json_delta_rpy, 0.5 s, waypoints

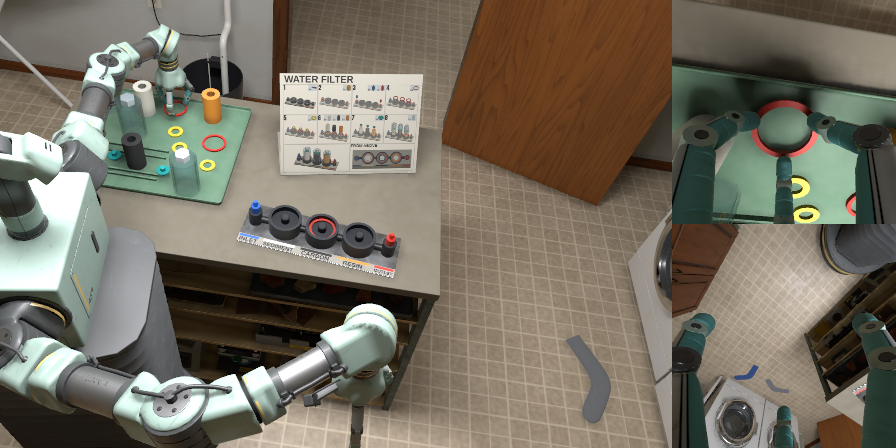R 599 -282 320, 0 0 -100, 0 100 0, 142, tips 0 -82 147, 71 41 147, -71 41 147. L 144 832 29, 0 0 -100, 88 47 0, 56, tips 0 35 147, 31 -18 147, -32 -19 147. Base. Camera 455 -686 1321, 11 62 -78, 99 -6 9

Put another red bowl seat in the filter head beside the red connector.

{"right": {"position": {"x": -0.4, "y": -0.6, "z": 0.1}}, "left": {"position": {"x": 15.8, "y": -28.4, "z": 96.0}, "rotation": {"roll": 0.0, "pitch": 0.1, "yaw": -0.4}, "grip": 0.29, "thumb": {"thumb_x": 0.0, "thumb_y": -10.0, "thumb_z": -2.8}, "index": {"index_x": -12.9, "index_y": 7.9, "index_z": -3.9}, "middle": {"middle_x": 13.0, "middle_y": 6.9, "middle_z": -3.8}}}
